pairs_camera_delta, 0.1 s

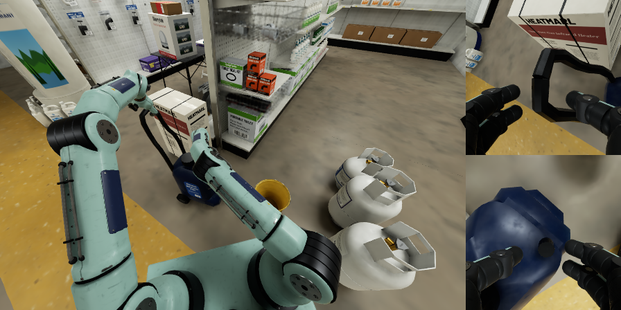R -184 81 1080, 0 66 75, 29 72 -63, 54, tips 0 -39 176, 15 37 178, -15 37 178. L -499 -253 872, -39 11 92, 86 40 32, 60, tips 0 42 177, 15 -40 178, -15 -40 178. Camera 1385, 0 -67 -74

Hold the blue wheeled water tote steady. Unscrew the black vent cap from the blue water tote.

R: position x=-3 y=+17 z=+13 rotation rx=+0.1 ry=+0.0 rz=+0.0 grip=-10 thumb thumb_x=+0 thumb_y=+2 thumb_z=+0 index index_x=+0 index_y=-5 index_z=+0 middle middle_x=+0 middle_y=-5 middle_z=+0 | L: position x=-12 y=+5 z=+19 rotation rx=+0.2 ry=-0.1 rz=+0.7 grip=-11 thumb thumb_x=+0 thumb_y=-5 thumb_z=+0 index index_x=+0 index_y=+5 index_z=+0 middle middle_x=+0 middle_y=+5 middle_z=+0
